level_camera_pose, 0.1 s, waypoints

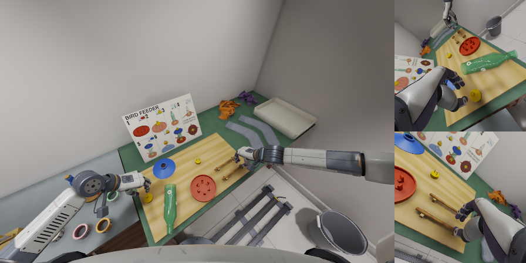R 234 639 363, 0 100 -1, -54 0 84, 20, tips 15 29 124, 24 64 125, 6 64 125, -10 40 66, -22 39 59. L -251 617 208, 0 100 -1, -86 0 -51, 25, tips 15 -27 124, 24 -67 125, 6 -67 125, -10 -40 66, -22 -39 60. Base. Head -1 47. Camera 731, 0 73 68, 100 0 0
R558660341500600499446500584020t500500500i500500500m500500500r500500500l500500500 L437654302500600499414500449025t500500500i500500500m500500500r500500500l500500500 B500500500 E500500

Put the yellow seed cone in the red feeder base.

R559662341500600500445500584019 L438656302500600500413500450026l500499500 B500500501 E501500
